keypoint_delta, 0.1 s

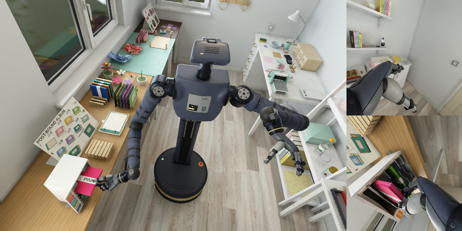R -359 1087 460, -92 -28 -26, -29 96 -1, 10, tips 15 33 125, 24 59 125, 7 58 125, -10 43 56, -22 42 51. L 487 667 368, -31 58 -76, -84 20 50, 96, tips 15 12 123, 21 -106 124, 4 -106 125, -13 -107 122, -28 -104 102. Base. Camera 1263, 6 74 68, 100 -8 0

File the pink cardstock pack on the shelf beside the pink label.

R470501506498510499504491499t501519494i497489495m499495498r500500500l500500500 L501500500 B500500500
